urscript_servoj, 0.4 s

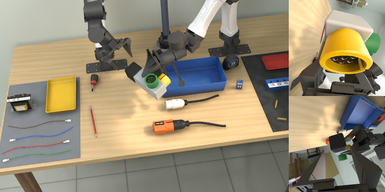R joints 0 -25 109 69 56 -19, 268 -216 210, 37 56 -74, -53 78 33, 75. L joints 56 9 126 -32 72 -89, 342 -135 169, 26 -94 -23, 16 -20 97, 56. Camera 1383 -205 1250, -66 4 -75, 12 99 -6
servoj([0.0033, -0.4377, 1.9085, 1.2090, 0.9764, -0.3267]) # right
rq_move(0) # right
servoj([0.9768, 0.1618, 2.2076, -0.5499, 1.2616, -1.5449]) # left
rq_move(65) # left

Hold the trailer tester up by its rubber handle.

servoj([0.1050, -0.4265, 1.9249, 1.0977, 1.0311, -0.2753]) # right
rq_move(99) # left
